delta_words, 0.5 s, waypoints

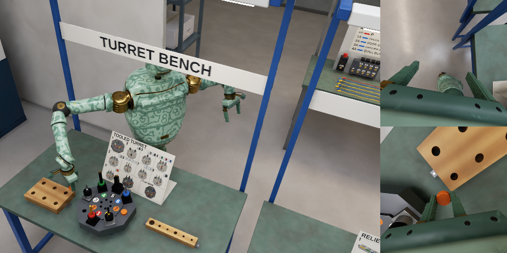R -547 1405 1170, 0 100 0, -66 -1 75, 31. L 345 1181 1596, 25 94 -21, -67 1 -74, 110. Base. Camera 1511, 4 63 78, 100 -7 0

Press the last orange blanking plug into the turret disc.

R right 49 up 40 near 120 tipaway 0 close 10 L right 0 tipaway 0 B500500500
